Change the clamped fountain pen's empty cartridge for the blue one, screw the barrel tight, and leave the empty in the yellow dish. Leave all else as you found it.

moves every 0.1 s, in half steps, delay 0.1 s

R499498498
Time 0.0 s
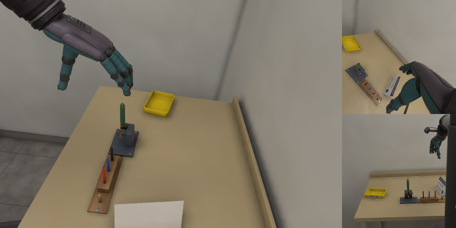C538 R473562349500600500598500521096t515488623i521606624m504606625r487607622l472604602e359500334

Rm500498500
Ri498500500m500481499r500489501l500498501
R497500499i496500500m500456485r500458494l502476507
Ri495500500m502444462r502436467l506446496
Rm502458456r503448447l507438468
Ri498500500m502481468r502475456l504461454
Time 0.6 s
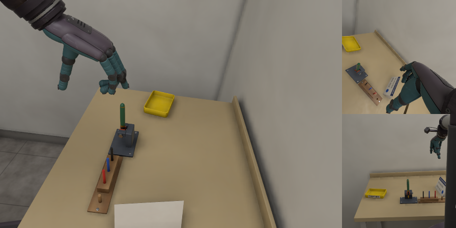C538 R473562349500600500598500521076t515488623i517605624m505553601r488551604l476564606e359500334

Rl502488462
Rm500498493
Rm500500495r500501495l501500494
R499492498r500500498l500500498
R499478498r500500498e500482500
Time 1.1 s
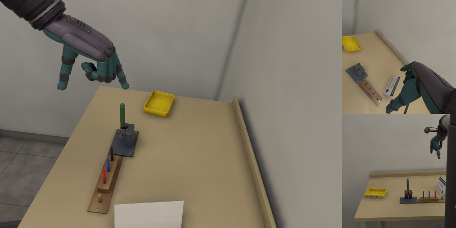C538 R473562349500600500598500521072t515488623i516605624m506543575r490540569l479539560e359500334

R499460498r500500498e500464500
R498446496r500500498e500450500
R496442497e498446501
R497446499r500501499e500446500
R497460499e500454500
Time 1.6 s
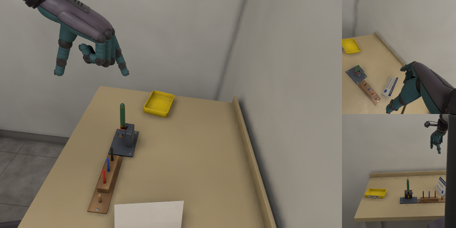C538 R473553349500600500598500521072t515488623i516605624m506544574r490540567l478539560e359493334

R499480498
hold
hold
hold
R499512512500520500500t500504501i499496501
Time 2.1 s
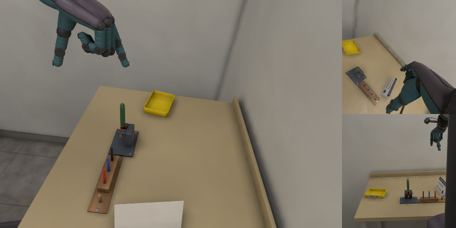C538 R473550349500600500598500521072t515488623i516605624m506544574r490540566l478539560e359487334

R500528525500540500500t500512501i499489501
R502548542499558498500t500511501i500489501
R504560554501568497500t500512499i500487496
R506568562501576497500t500510494i500487489
R505570565500582496500t500512487i501486483
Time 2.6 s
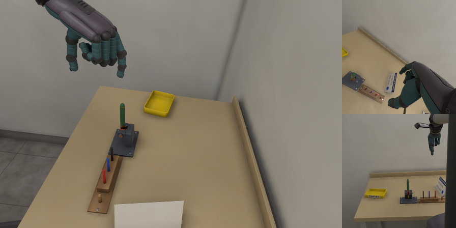C538 R473558356499600500599501488050t515502624i515589623m506544574r490540566l478539560e361487334

R506572567498588496500t500512484i501489486
R508578571497598495500t501511488i502490493
R508582575497608495500t501511494i501495499
R510586579497614495500t500506497i500496498m500500499r500500499l501500499
R508588579498616496500t500502499i500498500m501500500r500499500l501500500
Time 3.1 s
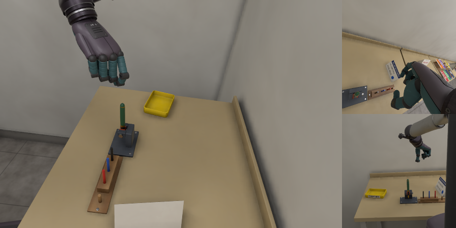C538 R475574371501600498569498428023t516520607i517573608m506544574r490540566l478539560e379491345

R505590579496616497500t500501499i500497500
R505592574497614499500t501502500r500500501
R503594571497610499500
R504598559498604501500t500507498i501493497m499500499r500501499l500500499
R502598542498596501500t500501500i500499500m499500500r500500499l499500500
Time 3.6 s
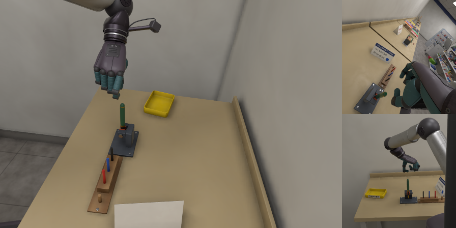C538 R477594387500600496493496400018t517523606i517569608m507544574r490540566l479539560e404511370

R501588524498588501500i500501500r501500500l499500500
R501568511498578501500t500498501r500500501l500500501
R499546503498562501500l501500500
R499524498
R498510496501516502500
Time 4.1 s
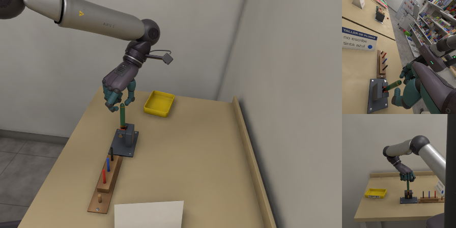C538 R477610392497600494440494420017t517524606i517569607m506544574r490540566l479539560e419533378

hold
R499498498502502499500
R499498498
hold
hold
hold
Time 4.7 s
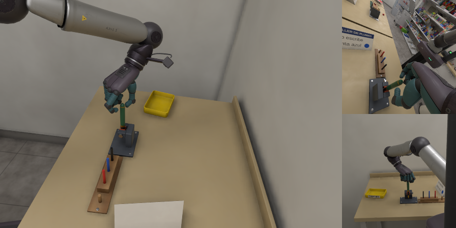C538 R478610392497600495437494423017t517524606i517569607m506544574r490540566l479539560e421535377

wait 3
R497498495
Re505500493
R497496495
hold
R496498497
hold
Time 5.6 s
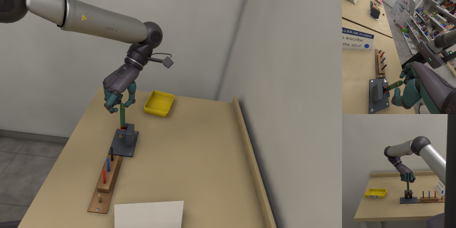C538 R477610392497600495437494423017t517524606i517569607m506544574r490540566l479539560e421534376

hold
R497502499500498500500t501505500i501496501
R497504499500496500500
Ri500495500
Rt500502500i500495500
Rt500501500i500495500
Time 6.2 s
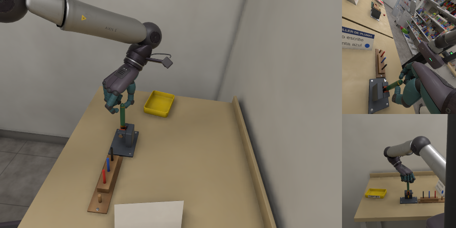C538 R477611392497600495438494422011t518529606i518565608m506544574r490540566l479539560e421534376

Rt500501500i501495500
Rt500503500i501495500
R498498496500498500500t500504500i501495500
R498498496500492500500t500499500i500495500
R498498496500478500500t500500499i500499499
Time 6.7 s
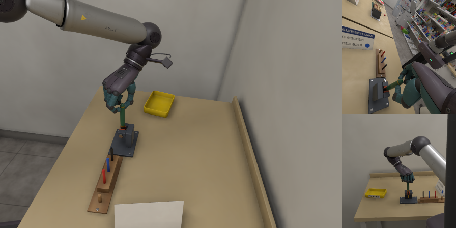C538 R477611392497600495438494422005t517531607i519559608m506544574r490540566l479539560e421534376

R498500496502438499500t501509496i501492495m500500499r500500498l500500499
R499500494502396499500t502518491i503485490m500500497r500500497l500500497
R499496494500364500500t503523487i505480486l501500497
R501496493499350498500m500500497r500500497e419396475
R503496494499346498500t501523487i505478485m500500497r500500497l501501497
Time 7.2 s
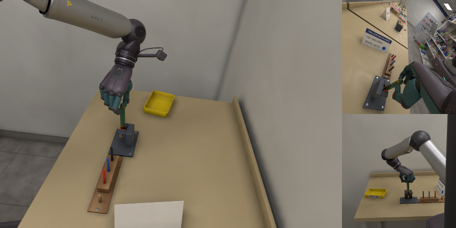C538 R477611392499600495483495402003t519533606i518557608m506544572r490540564l479539557e412524378

R503498494500346500500t501522486m500500497
R503498496500346500500i505478484m500500497r500500497
R504498498500348500500m500500497r500500497l500500498
R502500499500348500500e461442414
R500500500500352500500m500500497r500501497l500500498
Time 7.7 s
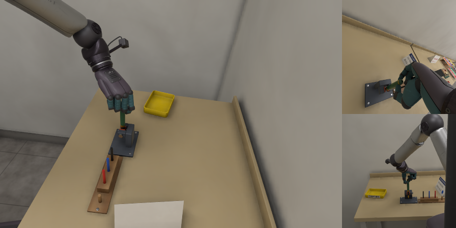C538 R479611391505600497581495441003t517533607i518557609m506544567r490540560l479540554e397504365

R498500501502376499500
R498500501502406499500
R498500501502428499500i505478483m500501498r499501499l500501499
R498500501502436499500
R498502501502438499500e553516391
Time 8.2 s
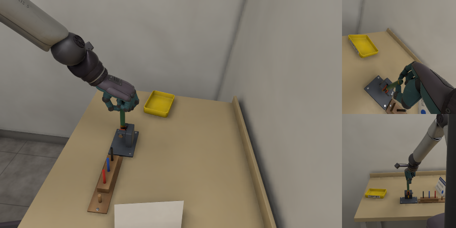C538 R479611391505600501597495522002t517534607i518558609m506544564r490541557l479540552e396498349

R496502502503440501500r500502499l500501499e564532364
R496502502503440501500
R496502502503440501500e573572339
R496500502503440501500
R496500502501438502500
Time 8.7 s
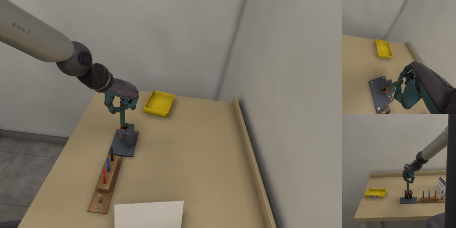C538 R480611391505600503578494562003t517534607i518558609m506545563r490543556l478542551e408505322

R497500504501428502500
R497500504502414504500
R496498505504402503500
R496498505504384503500
R493500504504366503500
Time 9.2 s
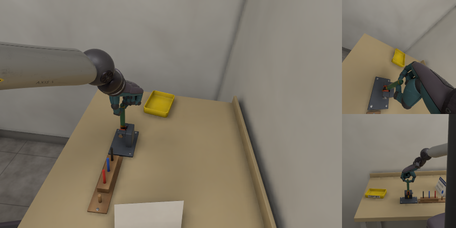C538 R480611392502600504533495594003t516534607i518558609m506545563r490543556l478542551e424535294

R493500504502354504500
R490500503502348504500
R490500503500346504500e568566663
R489500501500352504500
R489500501501382506500
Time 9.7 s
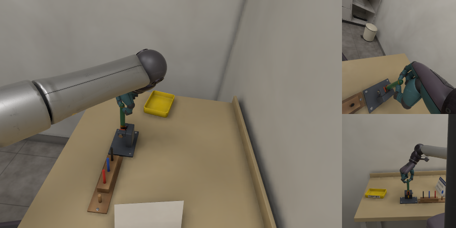C538 R479611393498600504437496578003t517534607i518558609m506545563r490543556l478542551e439560308

R490500498501416506500
R492500497500442504500
R492500497497454504500e501490565
R492502497497458504500e498476564
R492502497499458503500e490450566
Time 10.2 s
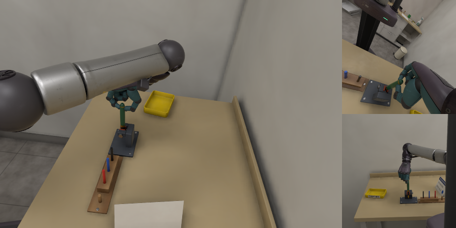C538 R478611393495600502403495525003t517534607i518558609m506545563r490543556l478542551e443562330

R492502497499458503500e481434576
R494500497499468503500e479440568
hold
R495500496501494502500
hold
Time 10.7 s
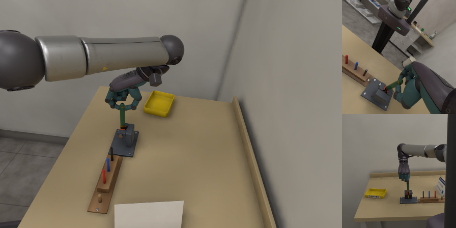C538 R478611393495600500400494499003t517534607i518558609m506545563r490543556l478542551e440551343

hold
hold
R496498497500500500500
hold
hold
hold
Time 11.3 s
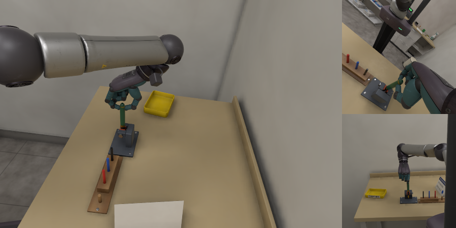C538 R478611393495600500400495497003t517534607i518558609m506545563r490543556l478542551e440550343

R496498497500500500500
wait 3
R496500497501504502500t503519489i505480486
R495500496499508503500t501508496i502491495
Rt500499500i500501500
R495500496499506503500t500497500i500503500
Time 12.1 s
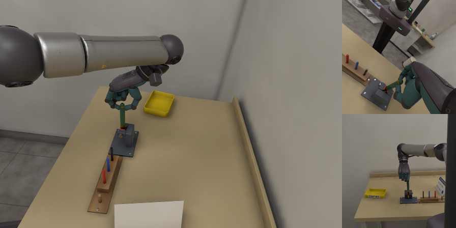C538 R478611393495600500400495499003t517533607i519558609m506545563r490543556l478542551e440549343

R495500496501510502500t500495500i499505500
R496498497501524502500t500492500i499510499m500499504r500498504l500499503
R499498498500564500500t500492500i499507499m500498507r500499503
R501498497500604500500t500497499m500499509r500498507l501498506
R504498495500636500500t501502499r500500504l500499504
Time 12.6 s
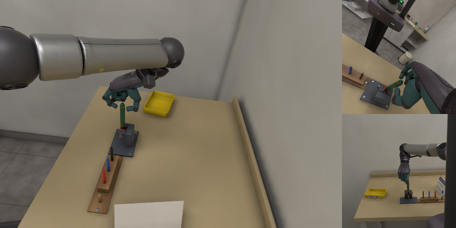C538 R478611393495600501404495529017t517524607i517567608m506543569r490542560l478540554e440547335

R504496495503650501500m500501504r500500504l500500503
R503494496503654501500i500499500m500500502r500500502l500500502
R500496496503654501500t500501500m500500502r500500502
R499496494503656501500
R500498491503654501500r500500502l501500501
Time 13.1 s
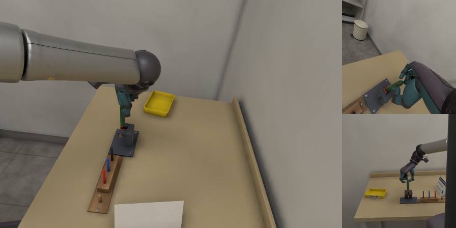C538 R479611393498600504470495595013t518527606i517567608m506543574r490541564l478540558e431532314

R500500491502652499500r500499501
R498502492502644499500r500499501
R498500492501620497500l500499501
R498498492503592496500
R496498493501570497500
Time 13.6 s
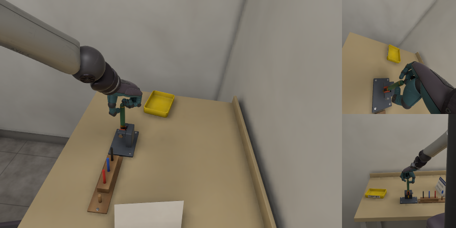C538 R479611392502600504564495577013t517527606i517566608m506544574r490540566l479539559e411507321

R497498495501560497500
R496496497499556498500e441472619
R496494497499554498500
R496494497499554498500
R499494498501554497500
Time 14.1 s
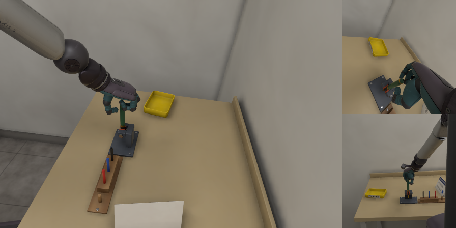C538 R479611391504600503590495543013t517527606i517566608m506544574r490540566l478539560e398499345

R500494500501554497500
R499494498499554498500e434524628
R499494498499552498500
R499494498499560498500
R498496496500580500500e431568636
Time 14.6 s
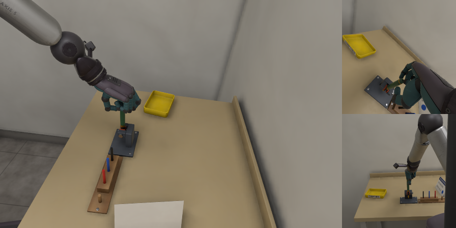C538 R479611391505600501600495506013t517527606i517566608m506543574r490540566l478539560e385501371

R496496500497600499500
R496494500497620499500e447614643
R495494503497636499500
R495496503499646498500
R493500504497652499500
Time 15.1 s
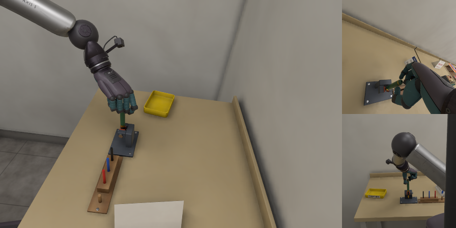C538 R478610391504600497574495433013t517527606i517566608m506543574r490540566l478539560e374519399

R493502504498652501500
R493502504499654503500
R494502501499654503500
R494502501500652504500
R495500498500618504500
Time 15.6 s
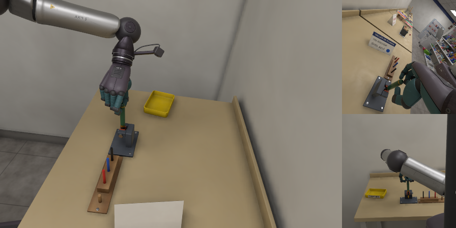C538 R478611392501600494473495404013t517527606i517566608m506543574r490540566l478539560e393543406

hold
R496498497502528504500
hold
hold
hold
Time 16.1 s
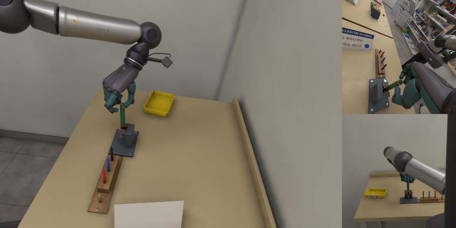C538 R477611392497600495437494423013t517527606i517566608m506543574r490540566l478539560e409549399

R498498496503498501500t500505500i501495500
R498498496501496502500
R498498496500496500500i500495500
Rt500499500i500495500
R498498496500492500500t500497500i500495500
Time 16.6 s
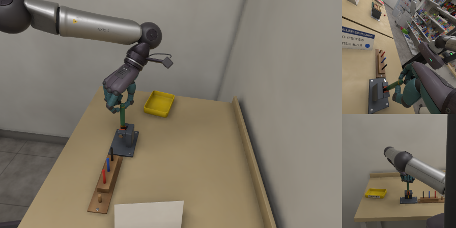C538 R477611392496600495438494421007t517531607i518562608m506543574r490540566l478539560e409549399

R498498496500478500500i501495500
R498498496502438499500i501495500
R498498496502396499500t500500499i500499500
R498496496502364499500t501506498i501495497m500500499r500500499l501500499e362438550
R499498494499350498500t501511496i502490494m500500497r500500497l501500497
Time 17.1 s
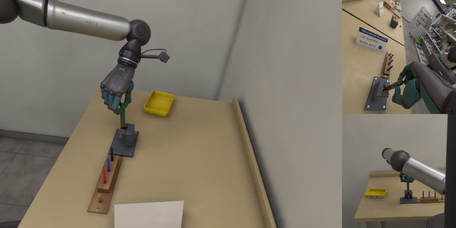C538 R477611392499600495472495404007t517528606i518558609m506543574r490540566l478539559e401545403

R502498495497346499500t502514494i503486491
R502496495496344497500m500500497r500500497
R503498496499344498500t501513494i503485491m500500497r500500497l501501497
R501498497499348498500m500500497
R501500497499364498500m500500497r500500497
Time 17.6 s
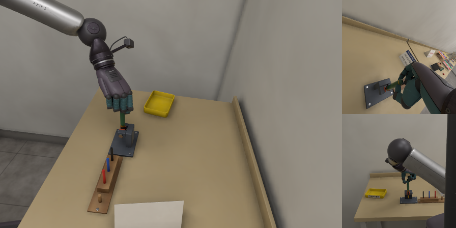C538 R478611391503600498581496441003t518533606i518558609m506544569r490540561l479540555e374520399

R499500498501380497500m500500497r500500497l500500498
R500502500501394497500
R500500500501412497500m500500497r500501497l500500498
R498500501501428497500e568450367
R498500501502440499500
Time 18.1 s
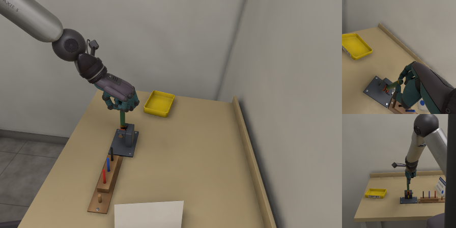C538 R479611391505600500600495507003t518533606i518558609m506544565r490541558l479540552e383503376

R497500499502446499500m500501498r499501499l500501499
R497500499502448499500e565490371
R497502499500446500500
R497502499501444502500r500502499l500501499
R498500501501442502500e567524365
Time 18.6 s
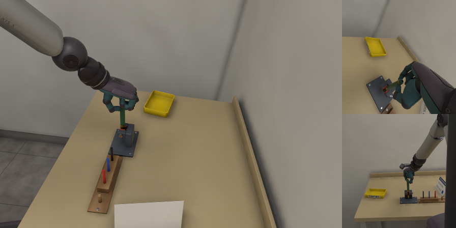C538 R479611391505600502589494545003t518533606i518558609m506545563r490542556l478541551e396498350

R498500501503442501500
R496500502503440501500e557540386
R496500502504434503500
R496500505502408504500
R496500505504378503500
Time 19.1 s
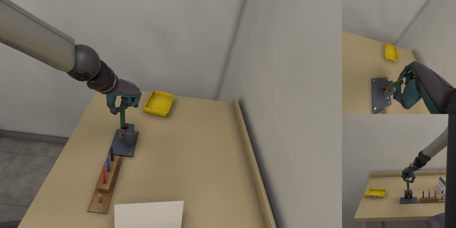C538 R480611392504600504561495579003t517533606i518558609m506545563r490543556l478542550e408504325

R496500505504358503500
R495500503504350503500
R493500504503348501500
R492500502501346502500
R492500502501346502500
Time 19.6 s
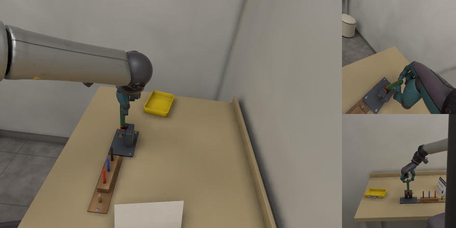C538 R479610393499600505454495589003t518533606i518558609m506545563r490543556l478542550e432534313

R491500500499346503500
R490502498499346503500
R489500497497358504500
R492500497496402505500
R494500497496448505500
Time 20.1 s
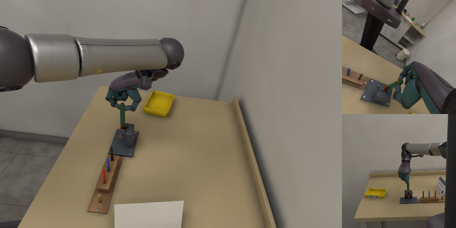C538 R478610393496600502401496513003t518533606i518558609m506545563r490543556l478542550e440547336

hold
hold
hold
Rt500512494
R495500496499504503500t500506497i502492496
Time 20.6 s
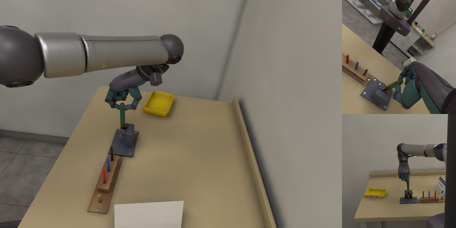C538 R478610393495600500400495498003t518533606i518557609m506545563r490543556l478542550e440550344

Rt500499500i500500501
Rt500497500i500502500
R495500496500504500500t500495500i499505499
R497500495500510500500t499492501i498511498m500499503r500498502l500499502
R498498496500524500500t499492501i499509499m500500506r500499504l501498505
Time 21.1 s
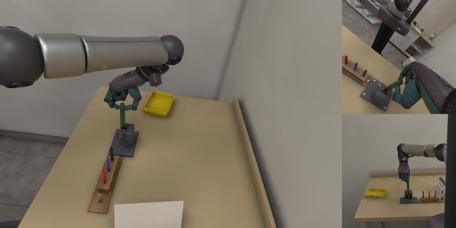C538 R478611393494600500400494500009t518529607i518561609m506545563r490543556l478542550e440550343

R501498497500564500500t499498500i499504500m500500506r500498507l500499504
R501498497500606500500t500502499m500500506l501499506
R503496494500636500500t500504499i500499500m500500505r500500504
R502494495501650502500m500499504r500500502l501499504
R502494495503654501500m500500503r500500502l500500502
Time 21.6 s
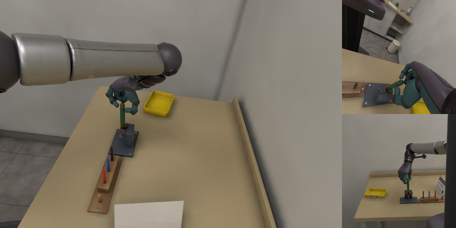C538 R478611393496600502418495557014t517526606i517567608m506544572r490541563l479539558e439544329

R502496495503656501500i500500499
R501498493503656501500r500500502e406380437
R501500493503654501500r500499501
R498500492502650499500r500499501
R498500492502644499500
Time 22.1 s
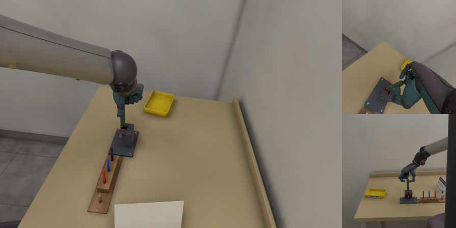C538 R479610393499600505514495599013t517527606i517567607m506544574r490541566l478539559e422522310

R497498490501620497500
R497498490501592497500m500499500
R498498492501570497500
R497498495501560497500
R496498497499556498500e443472618
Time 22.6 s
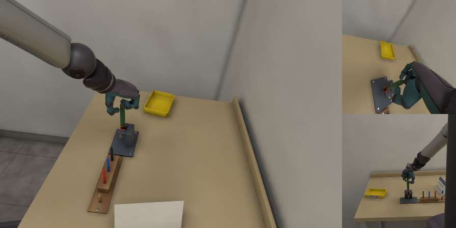C538 R479611392503600504578495563013t517527606i517567607m506544574r490540566l478539559e405502331

R496496497499554498500
R498496496499554498500
R498494496499554498500
R497494499499554498500
R497492499499552498500e432524629
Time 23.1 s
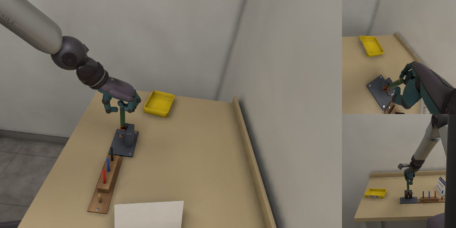C538 R479611391504600502596495528013t517527606i517567607m506543574r490540566l478539559e393498356

R497494499499552498500e437532617
R499494498499560498500e437544617
R498496496499580498500
R497496499499600498500
R496494500499620498500e446618646
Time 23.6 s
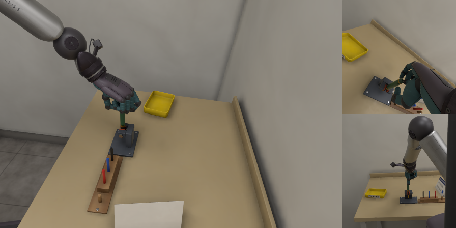C538 R479611390504600500598496483013t517527606i517567607m506543574r490540566l478539559e380506382

R495494503497636499500
R495496503497646499500
R495498503497652499500
R492500502498654501500
R494502501499654503500
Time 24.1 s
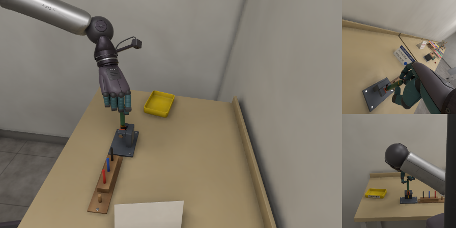C538 R478610391504600496539495408013t517527606i517567607m506543574r490540566l478539559e377531406

R494502501500654504500
R496502500500652504500
R496500500500618504500
R496498497500570504500
hold
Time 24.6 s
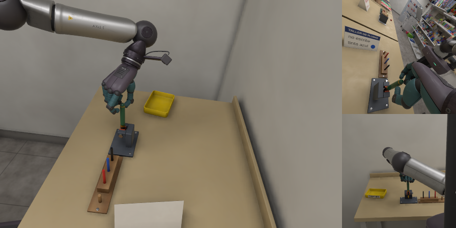C538 R478610392498600494443494418013t517527606i517567607m506543574r490540566l478539559e405548401

hold
hold
hold
hold
R498500496502498499500t500502500i500498500
